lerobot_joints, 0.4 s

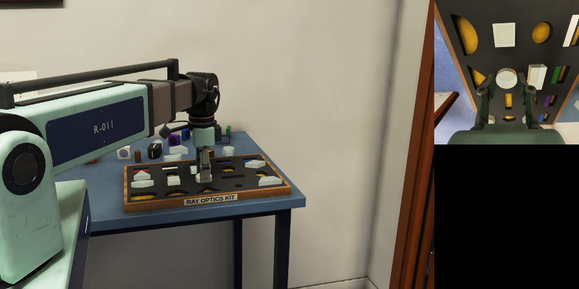R joints -54 87 72 71 0 -87 55, 406 487 38, 0 0 -100, 1 100 0, 40. Torso joints 628. Base. Camera 235 -493 462, 20 92 -33, 98 -21 -2
{"j1.pos": -53.8, "j2.pos": 86.9, "j3.pos": 72.0, "j4.pos": 71.0, "j5.pos": 0.0, "j6.pos": -86.6, "j7.pos": 54.6, "grip.pos": 42, "t1.pos": 628.3, "forward.pos": 0.0, "left.pos": 0.0, "turn_left.pos": 0.0}

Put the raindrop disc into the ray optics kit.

{"j1.pos": -53.8, "j2.pos": 86.9, "j3.pos": 72.0, "j4.pos": 71.0, "j5.pos": 0.0, "j6.pos": -86.6, "j7.pos": 54.6, "grip.pos": 54, "t1.pos": 628.3, "forward.pos": -0.1, "left.pos": 0.0, "turn_left.pos": 0.0}
